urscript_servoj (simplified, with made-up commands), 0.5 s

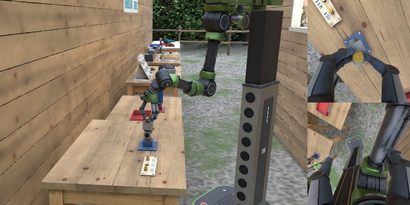R joints 32 88 137 -45 114 45, 248 -233 1581, 4 2 -100, -26 -97 -3, 126, tips 0 -75 146, 12 74 147, -12 74 147. L joints 86 5 107 38 -94 103, 181 667 1012, -1 19 -98, 100 7 0, 24, tips 0 21 144, 12 -18 146, -12 -23 145. Torso joints 768. Base. Camera -970 1802 1544, 67 -69 -27, -71 -70 1
right: servoj([0.5545, 1.5287, 2.3914, -0.7848, 1.9938, 0.7916])
right: rq_move(0)
right: set_thumb([0.000, -0.075, 0.146])
right: set_index([0.012, 0.074, 0.147])
right: set_middle([-0.012, 0.074, 0.147])
left: servoj([1.4947, 0.0817, 1.8708, 0.6699, -1.6329, 1.8002])
left: rq_move(207)
left: set_thumb([0.000, 0.021, 0.144])
left: set_index([0.012, -0.018, 0.146])
left: set_middle([-0.012, -0.023, 0.145])
set_torso([0.768])
set_base([0.000, 0.000, 0.0000])

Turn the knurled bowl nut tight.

left: servoj([1.4956, 0.0824, 1.8757, 0.6703, -1.6373, 1.8025])
left: rq_move(168)
left: set_thumb([0.000, 0.031, 0.145])
left: set_index([0.012, -0.029, 0.146])
left: set_middle([-0.012, -0.029, 0.146])
